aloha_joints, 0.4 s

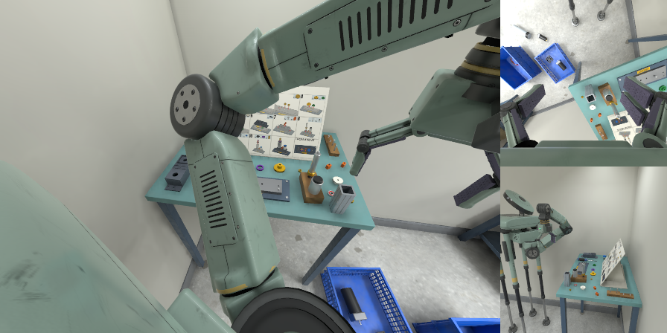R joints -57 118 43 112 41 115 101, 494 -60 294, 0 0 -100, 0 100 0, 120. Torso joints 602. Base. Camera 226 45 487, 62 39 -68, 54 -84 0
[-1.000, 2.060, 0.742, 1.957, 0.720, 2.010, 1.764, 1.00, 0.602, 0.000, 0.000, 0.000]

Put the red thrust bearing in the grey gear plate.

[-1.000, 2.059, 0.744, 1.956, 0.721, 2.010, 1.765, 1.00, 0.602, 0.041, -0.028, 0.106]
